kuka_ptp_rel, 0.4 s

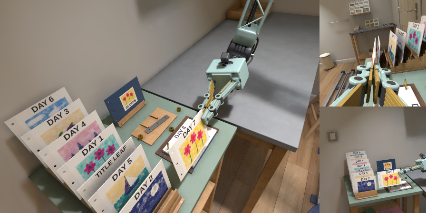R joints 18 61 109 77 80 28, 753 102 141, 12 97 -20, 93 -18 -31, 1. Torso joints 163. Base. Camera 664 544 574, 36 -66 -66, -90 -42 -7

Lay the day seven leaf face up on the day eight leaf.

PTP_REL {A1 1.95, A2 2.89, A3 -7.56, A4 -5.92, A5 3.39, A6 29.90}
GRIP(0.0)
